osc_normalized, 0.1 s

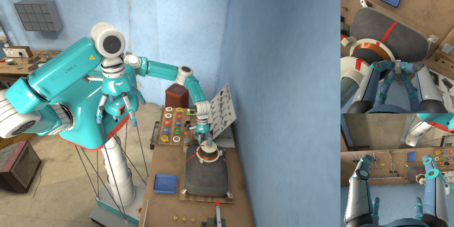R 365 -245 1418, 0 0 -100, 48 88 1, 126, tips 0 -73 123, 72 0 123, 0 72 123, -72 0 123. L 524 175 944, 12 -11 -99, -99 1 -12, 13, tips 0 15 123, 15 0 122, 0 -12 122, -14 0 122. Base. Camera 706 -630 1806, -33 70 -63, 91 42 -1

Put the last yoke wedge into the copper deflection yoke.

[0.000, 0.000, 0.000, 0.000, 0.000, 0.000, -1.00, 0.000, 0.000, 0.000, 0.000, 0.000, 0.000, 0.000, 0.000, 0.000, 0.000, 0.000, 0.000, -0.001, -0.001, -0.013, 0.000, 0.000, 0.000, 1.00, 0.000, 0.000, 0.000, 0.000, 0.000, 0.000, 0.000, 0.000, 0.000, 0.000, 0.000, 0.000, 0.000, 0.000, 0.000]
